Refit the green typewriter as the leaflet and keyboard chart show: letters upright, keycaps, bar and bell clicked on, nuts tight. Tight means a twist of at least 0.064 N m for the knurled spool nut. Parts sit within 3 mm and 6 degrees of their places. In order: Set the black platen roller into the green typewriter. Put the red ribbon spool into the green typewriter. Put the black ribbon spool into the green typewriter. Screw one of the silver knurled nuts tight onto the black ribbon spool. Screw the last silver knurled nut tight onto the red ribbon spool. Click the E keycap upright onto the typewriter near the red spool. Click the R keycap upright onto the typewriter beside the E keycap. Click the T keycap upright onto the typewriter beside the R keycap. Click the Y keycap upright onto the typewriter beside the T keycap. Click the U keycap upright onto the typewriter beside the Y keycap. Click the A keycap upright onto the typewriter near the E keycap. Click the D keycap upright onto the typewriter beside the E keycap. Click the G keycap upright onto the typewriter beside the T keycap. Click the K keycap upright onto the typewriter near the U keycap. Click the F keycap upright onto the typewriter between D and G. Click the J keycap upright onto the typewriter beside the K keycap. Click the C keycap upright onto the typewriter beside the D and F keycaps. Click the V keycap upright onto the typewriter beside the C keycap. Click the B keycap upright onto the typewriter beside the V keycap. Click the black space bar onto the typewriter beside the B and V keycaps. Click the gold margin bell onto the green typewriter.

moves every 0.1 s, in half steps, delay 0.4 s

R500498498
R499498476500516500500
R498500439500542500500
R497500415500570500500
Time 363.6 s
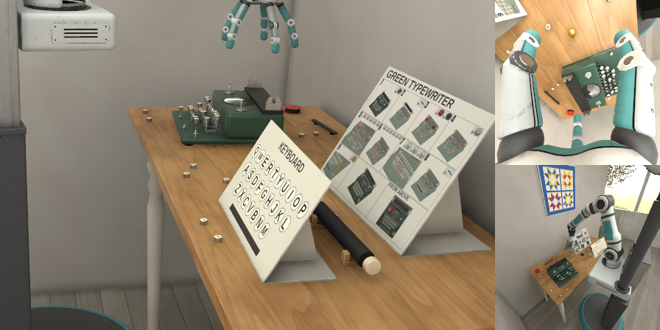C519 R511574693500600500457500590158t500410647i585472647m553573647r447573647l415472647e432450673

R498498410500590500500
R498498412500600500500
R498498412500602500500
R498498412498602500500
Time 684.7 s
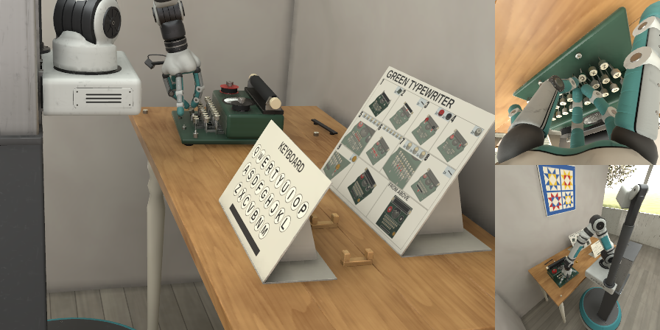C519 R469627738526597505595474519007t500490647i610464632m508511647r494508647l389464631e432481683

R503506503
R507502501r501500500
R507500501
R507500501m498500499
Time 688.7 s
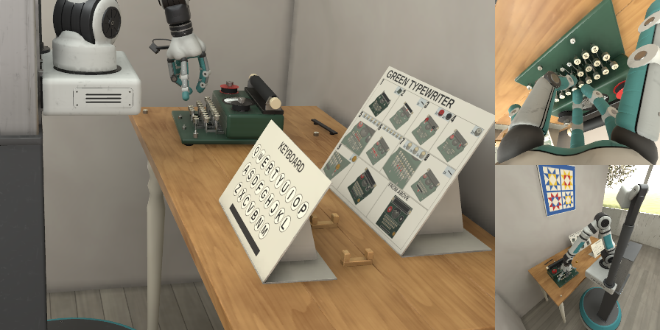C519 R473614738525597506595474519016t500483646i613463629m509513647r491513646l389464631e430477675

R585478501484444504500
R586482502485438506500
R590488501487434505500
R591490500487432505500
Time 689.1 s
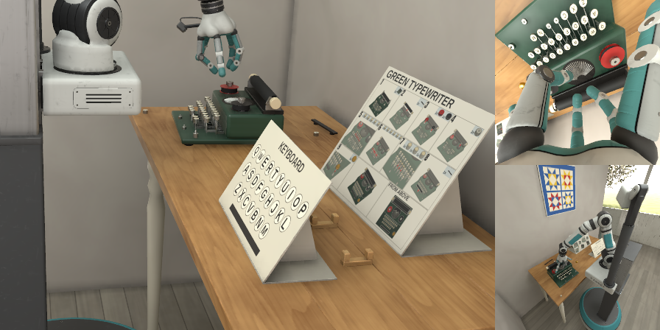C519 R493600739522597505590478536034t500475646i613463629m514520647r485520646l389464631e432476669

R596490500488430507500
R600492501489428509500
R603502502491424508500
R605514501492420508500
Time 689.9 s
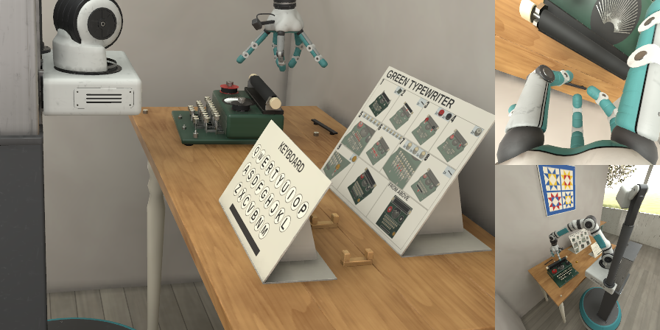C519 R534597740507600501515498599035t500475646i613463629m515521647r485520646l389464631e456488680

R537610500502490499500
R516604497
R506588498
R499568498
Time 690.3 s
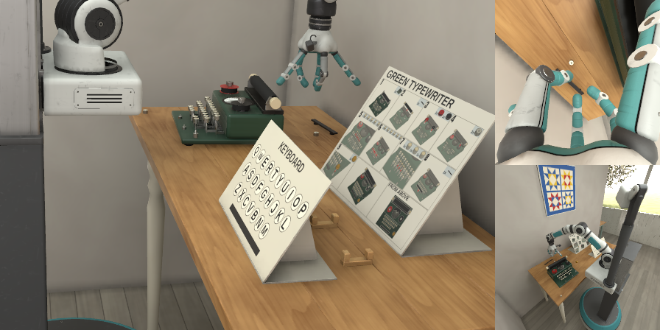C519 R554612741499600499467500594035t500475646i613463629m515521647r485520646l389464631e475505687

R497544499
R497518499
R497502499
hold
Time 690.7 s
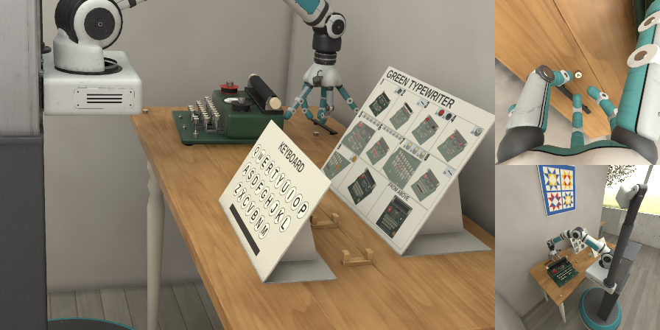C519 R558633741499600500465500594035t500475646i613463629m515521647r485520646l389464631e483519691

hold
hold
R497512497500504500500
R496524495500508500500
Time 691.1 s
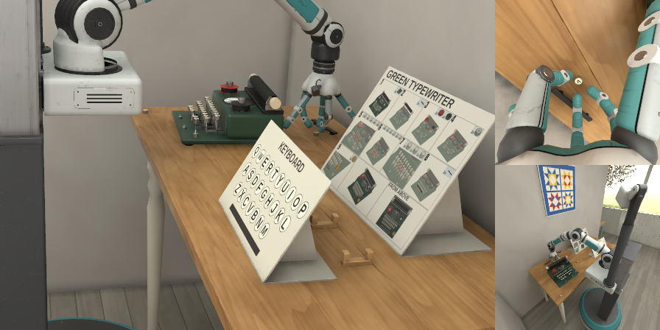C519 R557637741500600500465500594035t500475646i613463629m515521647r485520646l389464631e485522692

R497522497
R499510498
hold
hold
Rt500501500m499499500r501499500
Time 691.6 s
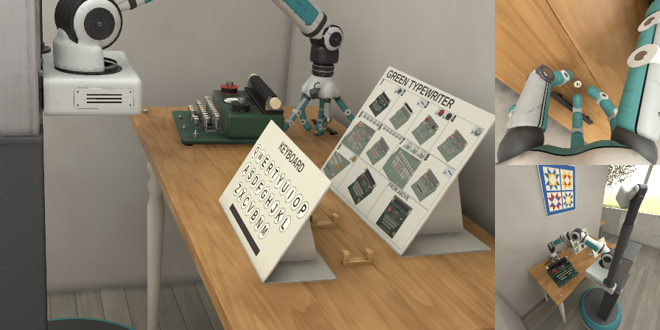C519 R557640741500600500468500595035t500475646i613463629m515521647r485520646l389464631e485523693

Rt500505500m497496500r503496500
Rt500508500m495493500r505494500
Rt500511500m494491500r506492500
Rt500507500m496495500r504495500
Rt500504498i498501501m498497498r503497498l500499500
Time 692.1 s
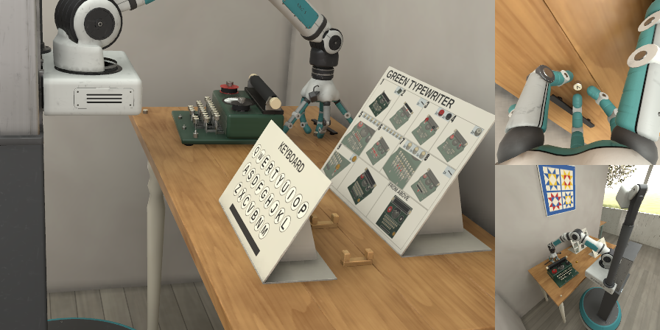C519 R557642741500600500469500595034t500475646i613463629m515520647r485520646l389464631e485524693

Rt500504498i496502504m497496498r503496498l503500502
Rt500504498i494502505l504501503
Ri494502505l504502504
Ri494502505l506502505
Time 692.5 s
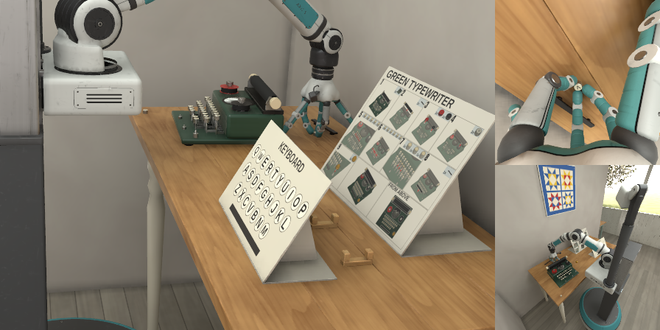C519 R557642741500600500469500595015t500486647i613463629m509513647r491513647l389464631e485524693

Ri494502505l506502505
R499494498i494502504l504501503
R504472498i497501502
R509442501
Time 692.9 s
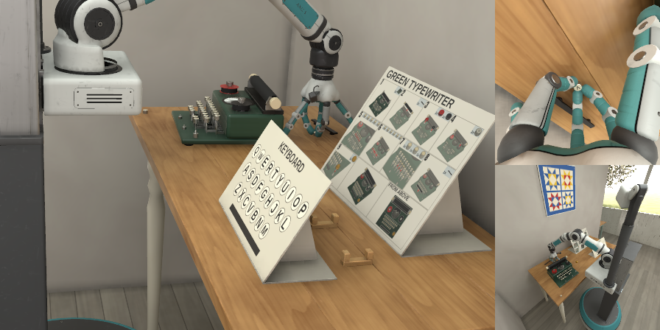C519 R557642741500600500469500595012t500487646i606466635m508512646r492511646l393465634e485524693

R513410501i498501501l501500500
R512386502
R494376501499506498500i497501502l502501501
R470380500501516497500l504501502
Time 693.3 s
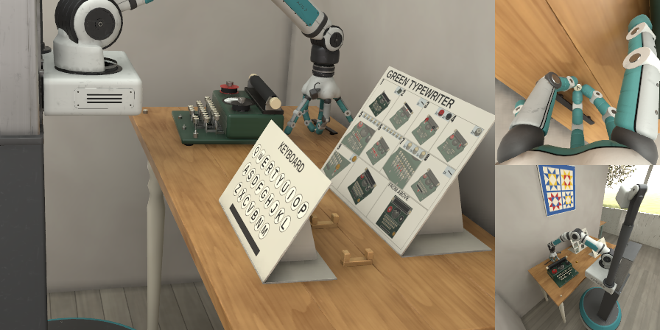C519 R558638741500600500469500595012t500487646i601468639m508512646r492511646l398467638e485523693

R438404498503538492500
R414430493505560487500
R401458492507570486500
R396480490510574487500
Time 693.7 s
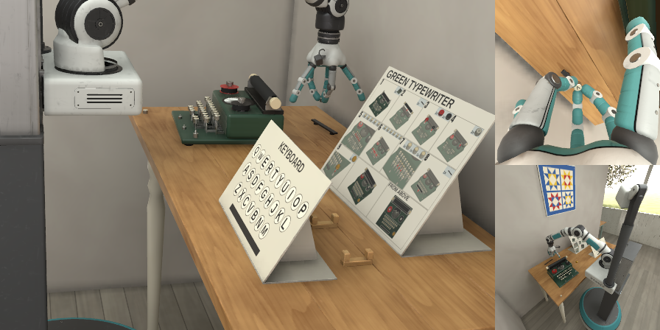C519 R558614742501600500472500596012t500487646i598468640m508512646r492511646l400467639e481513690

R398498489512572488500
R403504491514568487500
R407508492515564489500
R412508492516560491500
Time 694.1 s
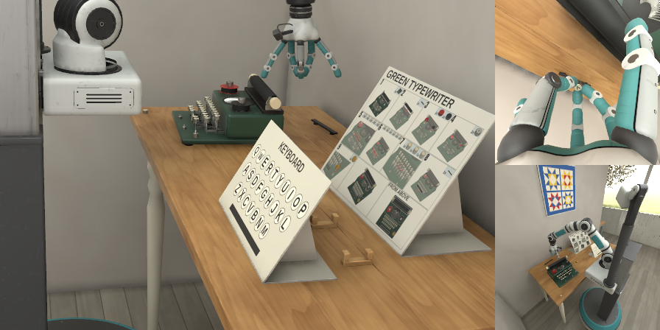C519 R540601741511599502516496599012t500487646i598469641m508512646r492511646l403468640e464494684

R416508492516556491500
R421508493517554493500
R423510492517552493500
R420514491517548493500
